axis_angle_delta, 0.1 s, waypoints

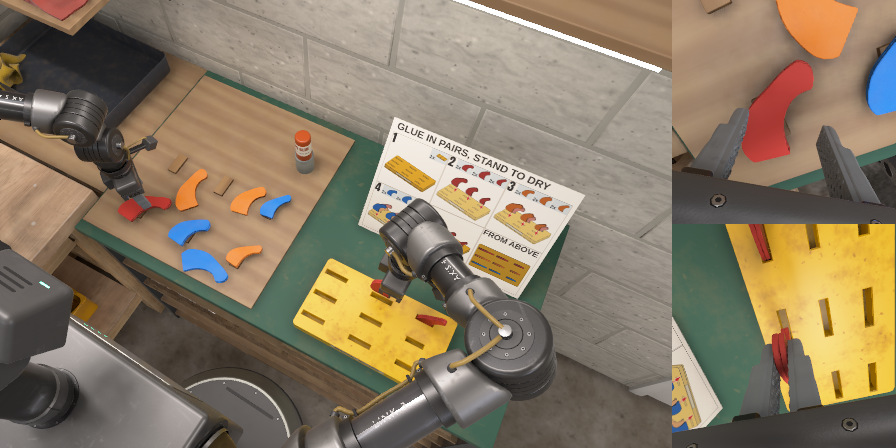R 514 -271 146, -2 1 -100, -100 -3 2, 9. L 429 369 89, 5 -2 -100, -54 -84 -1, 59. Base. Camera 160 -327 1116, 38 22 -90, 51 -86 1

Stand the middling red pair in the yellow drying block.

right position: 0.0 -0.6 -2.1; rotation: -0.40 -0.71 0.58 1.7; gripper: 0.8
left position: -0.5 2.3 -0.5; rotation: 0.36 0.88 0.30 3.3
base: 0.0 0.0 -0.1
